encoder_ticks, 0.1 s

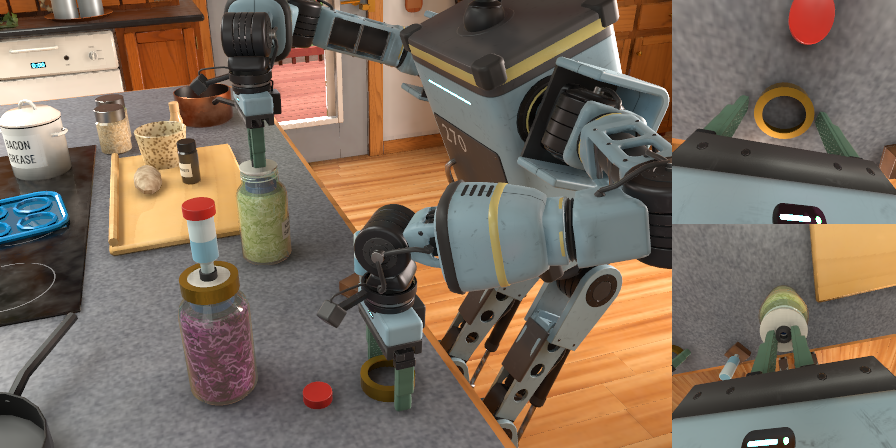R joints 131 9 -93 77 -73 94 -112, 509 -6 194, 1 -1 -100, 1 -100 1, 21. L joints 130 73 -119 113 90 -77 38, 423 401 14, 0 0 -100, -1 -100 0, 94. Torso joints 446. Base. Camera 668 1030 592, -24 -86 -46, -96 29 -3
3535,2155,985,2930,1223,3120,770,21,3527,2884,691,3337,3070,1173,2482,94,446,0,0,2048

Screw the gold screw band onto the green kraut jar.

3529,2154,982,2931,1218,3114,770,0,3527,2884,691,3336,3070,1173,2481,94,446,0,0,2048
